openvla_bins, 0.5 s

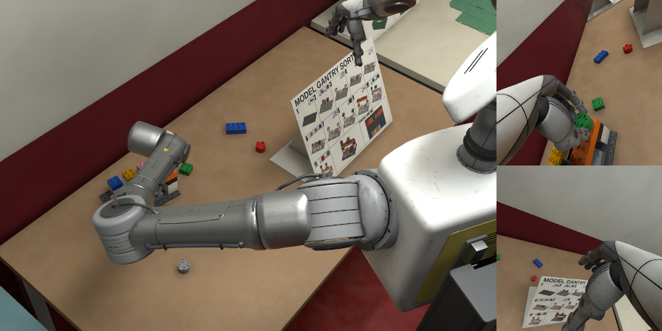R 223 -279 1369, -6 67 74, -37 -70 61, 104, tips 9 -10 133, 25 112 135, 7 113 135, -11 113 131. L -219 -3 1605, -5 66 75, -14 74 -66, 21, tips 15 -31 134, 27 -70 135, 4 -68 135, -11 -46 60. Base. Camera 1306, 7 -67 -74

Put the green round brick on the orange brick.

128 128 128 128 128 128 255 128 128 128 128 128 128 128 128 128 128 128 128 128 131 129 127 129 128 15 127 128 128 128 129 128 128 128 128 128 128 128 128 128 128
